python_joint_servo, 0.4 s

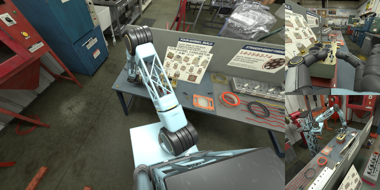R joints -14 55 0 107 -54 100 -104, 547 -107 939, -40 -91 -1, -91 40 0, 22, tips 0 -26 157, 30 123 158, 0 19 160, -30 124 157. Torso joints 476. Base. Camera 9 188 1614, 54 -12 -83, -22 -98 0
arm.servo_j([-0.241, 0.960, -0.002, 1.870, -0.936, 1.751, -1.818])
arm.gripper.move(0.022)
arm.move_thumb(0.000, -0.026, 0.157)
arm.move_index(0.030, 0.123, 0.158)
arm.move_middle(0.000, 0.019, 0.160)
arm.move_ring(-0.030, 0.124, 0.157)
torso.move(0.476)
base.move(0.000, 0.000, 0.000)

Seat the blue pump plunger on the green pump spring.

arm.servo_j([-0.239, 0.916, -0.006, 1.882, -0.945, 1.768, -1.849])
arm.gripper.move(0.018)
arm.move_thumb(0.000, -0.022, 0.158)
arm.move_index(0.030, 0.125, 0.156)
